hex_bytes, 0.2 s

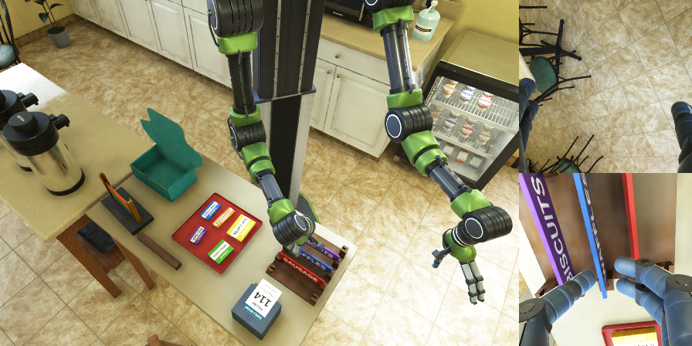R 141 1045 533, 3 100 4, -66 5 -75, 18, tips 0 -18 145, 12 17 146, -12 17 146. L 552 921 367, 14 88 -46, -26 48 84, 126, tips 0 75 145, 12 -74 147, -12 -74 147. Base. Camera 1977, 0 77 63, 100 0 0

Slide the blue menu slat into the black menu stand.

8787CC83B7ED80279CDAE8008008008008008008008008007FC7FF803800800800000800800800800800800800800800800800800
